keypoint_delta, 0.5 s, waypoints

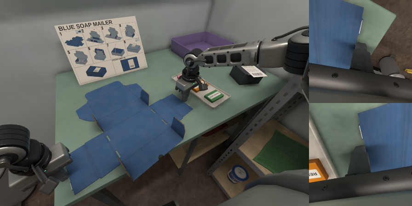R 148 439 456, 0 100 0, -78 0 -62, 0. L -280 439 116, 0 100 1, -78 1 -63, 0. Base. Head -20 46. Camera 451, 0 72 70, 100 0 0

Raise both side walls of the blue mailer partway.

R495490497504501503497501497 L503490504497500496504500502 E500500
